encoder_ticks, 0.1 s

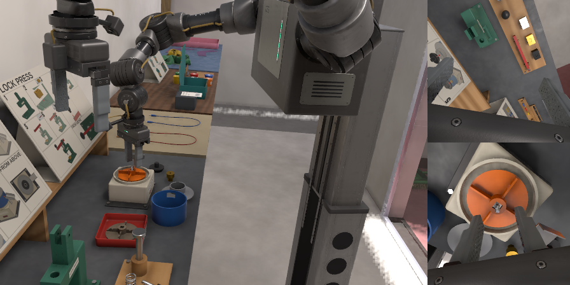R joints 76 25 -108 94 -67 -14 -61, 483 -194 124, 0 0 -100, 62 -78 0, 40. L joints 134 34 -137 100 -66 32 -173, 533 341 467, 0 0 -100, -64 77 0, 110. Torso joints 892. Base. Camera 410 965 685, -14 -91 -39, -99 13 7
2914,2336,819,3117,1288,1887,1356,40,3572,2437,489,3181,1301,2407,84,110,892,0,0,2048

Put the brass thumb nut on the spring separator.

2944,2401,801,3248,1277,1866,1247,40,3572,2436,490,3182,1300,2407,85,110,892,0,0,2048
